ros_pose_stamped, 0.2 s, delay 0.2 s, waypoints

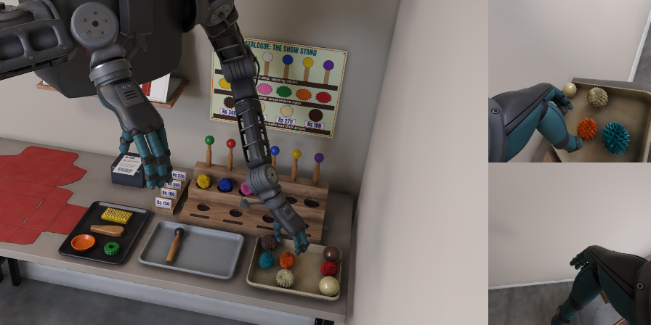R 422 -200 668, 0 0 -100, 100 0 0, 96, tips 15 -12 123, 21 106 124, 4 106 125, -13 107 122. L 287 383 91, -2 21 -98, -100 -9 0, 58, tips 15 -10 125, 24 -84 126, 7 -83 125, -10 -40 66. Base. Camera 1091 -641 1170, -60 60 -53, 68 73 7
right_pose: {position: {x: 0.4218, y: -0.2005, z: 0.6676}, orientation: {x: -0.707, y: -0.707, z: 0.000, w: 0.000}}
right_gripper: {position: 0.0960}
right_thumb: {thumb_x: 0.0149, thumb_y: -0.0120, thumb_z: 0.1231}
right_index: {index_x: 0.0211, index_y: 0.1057, index_z: 0.1242}
right_middle: {middle_x: 0.0039, middle_y: 0.1063, middle_z: 0.1253}
right_ring: {ring_x: -0.0125, ring_y: 0.1067, ring_z: 0.1216}
left_pose: {position: {x: 0.2874, y: 0.3833, z: 0.0909}, orientation: {x: -0.734, y: 0.671, z: 0.077, w: 0.070}}
left_gripper: {position: 0.0579}
left_thumb: {thumb_x: 0.0148, thumb_y: -0.0105, thumb_z: 0.1249}
left_index: {index_x: 0.0240, index_y: -0.0837, index_z: 0.1256}
left_middle: {middle_x: 0.0066, middle_y: -0.0832, middle_z: 0.1249}
left_ring: {ring_x: -0.0099, ring_y: -0.0403, ring_z: 0.0661}
base: {forward: 0.0000, left: 0.0000, turn_left: 0.000}

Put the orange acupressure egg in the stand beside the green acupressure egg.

right_pose: {position: {x: 0.4213, y: -0.2004, z: 0.6683}, orientation: {x: -0.707, y: -0.707, z: 0.000, w: 0.000}}
left_pose: {position: {x: 0.2874, y: 0.3833, z: 0.0609}, orientation: {x: -0.738, y: 0.667, z: 0.077, w: 0.070}}
left_gripper: {position: 0.0585}
left_thumb: {thumb_x: 0.0149, thumb_y: -0.0102, thumb_z: 0.1249}
left_index: {index_x: 0.0240, index_y: -0.0841, index_z: 0.1255}
left_ring: {ring_x: -0.0099, ring_y: -0.0402, ring_z: 0.0653}
base: {forward: -0.0002, left: -0.0001, turn_left: 0.000}
